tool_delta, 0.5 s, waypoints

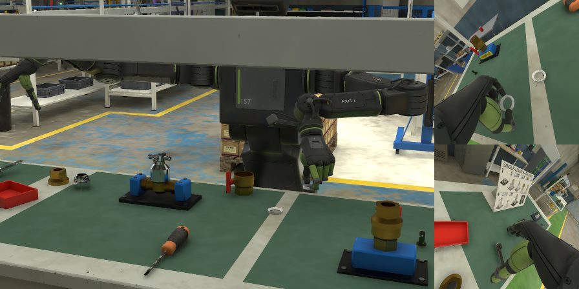R -575 307 1652, 0 100 0, -98 0 -22, 96, tips 15 -12 123, 21 106 124, 4 106 125, -13 107 122, -28 104 102. L 243 485 1449, 0 100 0, -15 0 99, 20, tips 17 -22 107, 17 -70 108, 6 -45 64, -10 -42 57, -22 -42 52. Base. Camera 1410, 0 24 97, 100 0 0

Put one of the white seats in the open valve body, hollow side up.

R500501501t500500500i500500500 L613583456500499514485t500497499i500505499m500500500r500501500l500500500 B500500500
